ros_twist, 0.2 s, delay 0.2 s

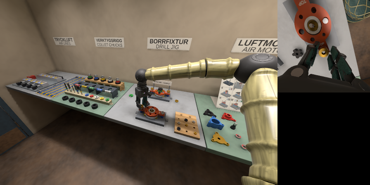R 702 -49 92, 0 0 -100, -46 89 0, 37. Base. Head -2 31. Camera 140 -4 536, 86 -4 -51, -4 -100 0

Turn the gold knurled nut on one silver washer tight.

twist: {linear: {x: 0.000, y: 0.000, z: 0.000}, angular: {x: 0.00, y: 0.00, z: 0.34}}
gripper: {position: 0.037}
cmd_vel: {linear: {x: 0.000, y: 0.000}, angular: {z: 0.00}}
head: {pan: 0.00, tilt: 0.00}
